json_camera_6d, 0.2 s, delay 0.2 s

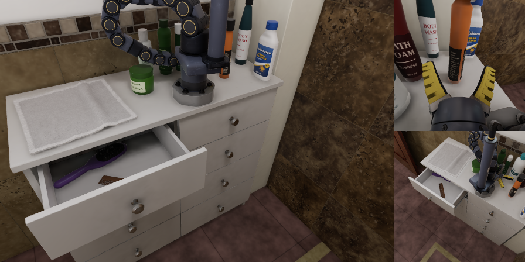R 66 -313 1051, 94 -17 28, 33 60 -73, 75. Camera 705, 3 -78 -63
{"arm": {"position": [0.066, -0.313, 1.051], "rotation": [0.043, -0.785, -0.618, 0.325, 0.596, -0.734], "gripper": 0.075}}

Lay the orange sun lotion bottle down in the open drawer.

{"arm": {"position": [0.113, -0.325, 1.067], "rotation": [-0.021, -0.773, -0.634, 0.317, 0.597, -0.737], "gripper": 0.059}}
